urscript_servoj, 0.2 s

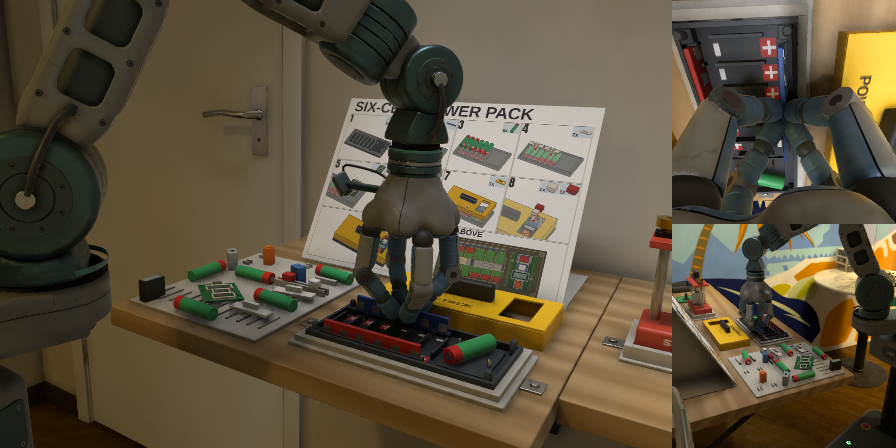R joints 35 24 19 105 -2 56 9, 398 -412 838, 1 1 -100, 41 -91 -1, 8, tips 0 -14 155, 13 0 155, 0 14 155, -12 0 155. Torso joints 485. Base. Camera -248 -485 1095, 94 23 -24, 24 -97 2
servoj([0.6089, 0.4141, 0.3386, 1.8338, -0.0333, 0.9751, 0.1573])
rq_move(242)
set_thumb([0.000, -0.014, 0.155])
set_index([0.013, 0.000, 0.155])
set_middle([0.000, 0.014, 0.155])
set_ring([-0.012, 0.000, 0.155])
set_torso([0.485])
set_base([0.000, 0.000, 0.0000])

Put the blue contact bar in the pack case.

servoj([0.5981, 0.4088, 0.3366, 1.8481, -0.0021, 0.9557, 0.1473])
rq_move(255)
set_thumb([0.000, -0.009, 0.153])
set_index([0.001, 0.001, 0.148])
set_middle([0.000, 0.001, 0.148])
set_ring([0.002, 0.001, 0.147])
